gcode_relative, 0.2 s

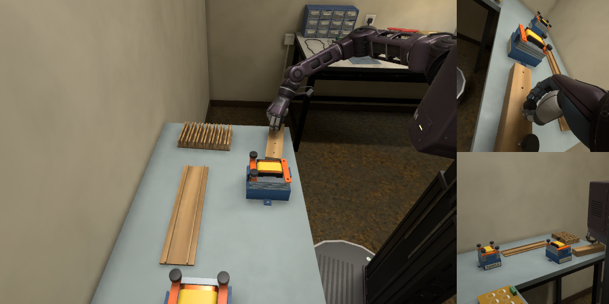R 480 -183 78, 0 0 -100, 31 95 0, 18, tips 13 25 104, 20 55 105, 5 56 105, -8 33 51, -17 33 46. Base. Camera 382 652 662, 25 -71 -66, -94 -34 1

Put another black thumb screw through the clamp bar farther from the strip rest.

G91 G1 X0.3 Y0.0 Z1.1 A0.0 B0.0 C0.0 S3.5
M100 (ring) 0.1 -0.1 -1.1
M100 (little) 0.0 0.0 -1.0
